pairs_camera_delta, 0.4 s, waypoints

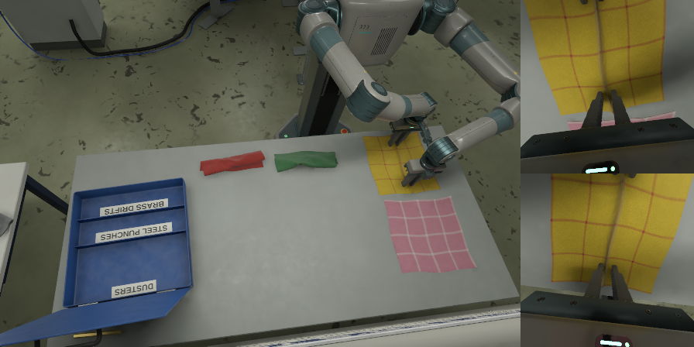R 580 -133 1383, -4 45 89, -99 9 -9, 20. L 600 38 1298, -3 45 89, 99 -9 8, 20. Base. Camera 2045, 4 -45 -89

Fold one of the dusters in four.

R: position x=+0 y=+1 z=+3 rotation rx=+0.1 ry=-0.1 rz=+0.0 grip=-8 | L: position x=+0 y=+2 z=+3 rotation rx=+0.0 ry=-0.1 rz=+0.0 grip=-8 | base forward=+0 left=+0 turn_left=+0.0
